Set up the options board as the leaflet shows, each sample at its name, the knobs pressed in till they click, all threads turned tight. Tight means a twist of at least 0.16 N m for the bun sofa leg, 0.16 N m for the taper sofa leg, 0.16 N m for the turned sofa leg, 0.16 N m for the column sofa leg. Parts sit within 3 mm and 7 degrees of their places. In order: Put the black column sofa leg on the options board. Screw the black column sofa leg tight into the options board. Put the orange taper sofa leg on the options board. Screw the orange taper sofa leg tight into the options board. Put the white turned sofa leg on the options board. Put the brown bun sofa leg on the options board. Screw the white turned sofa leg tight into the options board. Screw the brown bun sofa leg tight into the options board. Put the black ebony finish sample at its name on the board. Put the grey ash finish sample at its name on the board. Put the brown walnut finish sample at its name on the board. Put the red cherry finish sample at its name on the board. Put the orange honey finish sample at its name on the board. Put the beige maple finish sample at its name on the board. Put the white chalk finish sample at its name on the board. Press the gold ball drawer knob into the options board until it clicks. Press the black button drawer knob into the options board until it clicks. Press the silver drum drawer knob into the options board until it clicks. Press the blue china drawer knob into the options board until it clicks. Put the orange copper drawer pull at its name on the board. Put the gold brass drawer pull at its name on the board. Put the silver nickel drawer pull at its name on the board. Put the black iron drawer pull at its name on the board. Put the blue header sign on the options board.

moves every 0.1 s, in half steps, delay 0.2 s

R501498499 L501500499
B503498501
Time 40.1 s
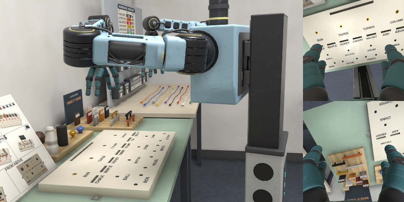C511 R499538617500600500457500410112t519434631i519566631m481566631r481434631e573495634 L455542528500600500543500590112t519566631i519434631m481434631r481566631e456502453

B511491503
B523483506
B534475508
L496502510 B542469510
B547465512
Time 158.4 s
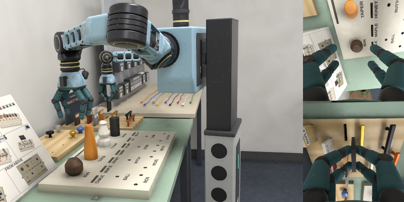C511 R441574660499600501598501479001t519491629i519509630m481509630r481492630e518520676 L436555495500600500593500464060t518538631i519462631m481462631r481538631e487492438

R567494385497500497500
R565498383
R564502385
R562506383497498497500
R560510381
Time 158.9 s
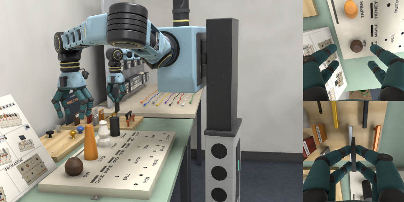C511 R455572636500600501598501479001t519491629i519509630m481509630r481492630e520520676 L436555495501600500593500464060t518538631i519462631m481462631r481538631e486492438

R557514381
R554518380
R551522380
R548524383
R544526387499500499500
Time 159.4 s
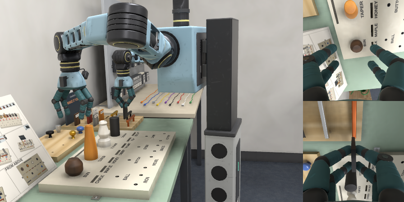C511 R467575610500600500598500480001t519491629i519509630m481509630r481492630e511525671 L436555495500600500593500464060t518538631i519462631m481462631r481538631e486492438

R535526401
R528524420499500499500
R518520446
R513516468
R507510485
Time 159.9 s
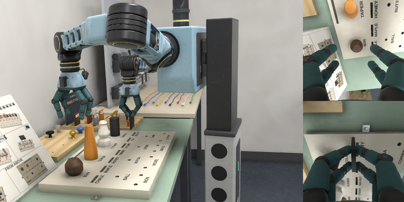C511 R475580588501600501598499480001t519491629i519509630m481509630r481492630e499532659 L436555495500600500593500464060t518538631i519462631m481462631r481538631e486492438

hold
R503502497
hold
R503500500t500521488i500466475
hold
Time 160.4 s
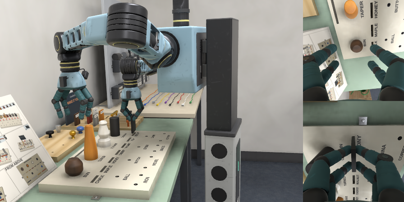C511 R475582585502600500598499480001t519491629i519509630m481509630r481492630e498533658 L436555495500600500593500464060t518538631i519462631m481462631r481538631e486492438

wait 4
L504498501
hold
hold
hold
R503502500499502501500
R503504500
R504508501499502501500
R504512501499502501500
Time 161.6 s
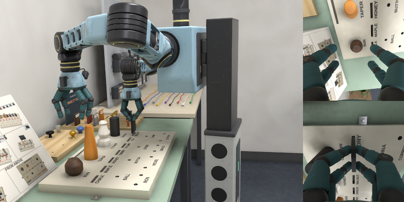C511 R476583585501600499598499479001t519491629i519509630m481509630r481492630e499533658 L436555495500600500593500464060t518538631i519462631m481462631r481538631e486492438

R501514501
R501514501
R501514501
R501514501
R501514501
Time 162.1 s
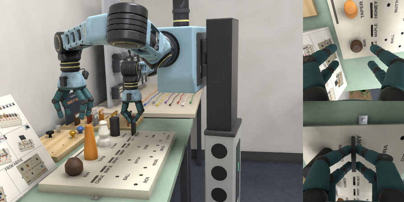C511 R476585585501600499598499479001t519491629i519509630m481509630r481492630e500535658 L436555495500600500593500464060t518538631i519462631m481462631r481538631e486492438

R503514500
R503512500t500520489m500466476
R503508500
hold
hold
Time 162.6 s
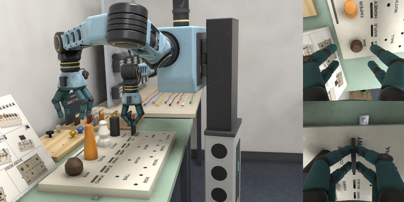C511 R476589585501600499598499478001t519491629i519509630m481509630r481492630e500536658 L436555495500600500593500464060t518538631i519462631m481462631r481538631e486492438

Rt500516492i500473483m500473484r500527483
Rt500505498i500490496m500490496r500510496
Rt500499500i500501500m500501500r500499500
Rt500497500i500503500m500503500r500497500
R503496503t500497500i500503500m500503500r500497500
R503488503
R503474500e491484503
R501464501t500499500i500503500m500502500r500497500
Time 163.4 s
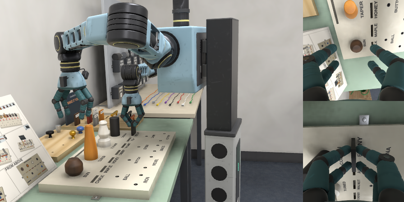C511 R476588585501600499598499478008t519488630i519512631m481513631r481488631e500535658 L436555495500600500593500464060t518538631i519462631m481462631r481538631e486492438

R494458511t500498501m500502500r500497500
R483458525t500498501m500502500r500497500
R461466546t500498501
R441476566i500501500
R421486582t500499500r500499500
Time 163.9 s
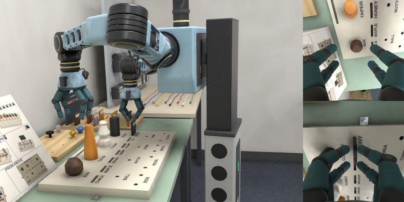C511 R474581588501600499598499478013t519485631i519515631m481515631r481485631e500531661 L436555495500600500593500464060t518538631i519462631m481462631r481538631e487492438

R411494589501500501500
R404502591
R401506591
R400506592501498501500
R400508592503498503500
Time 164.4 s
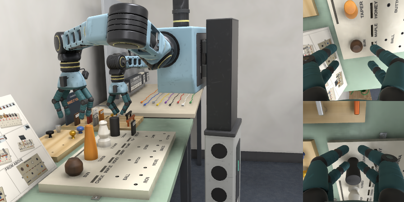C511 R456579605501600499598499479015t519484631i519516631m481515631r481484631e503526665 L436555495500600500593500464060t518538631i519462631m481462631r481538631e487492438

R403506592
R407506588
R420504581
R435504568
R457504550
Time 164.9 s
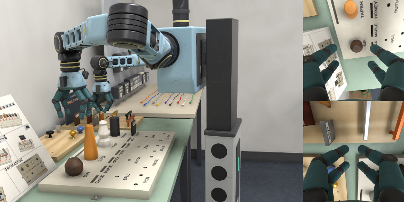C511 R432580626501600499598499479015t519484631i519516631m481516631r481484631e499524663 L436555495500600500593500464060t518538631i519462631m481462631r481538631e487492438

R473504532
R487504518
hold
hold
hold
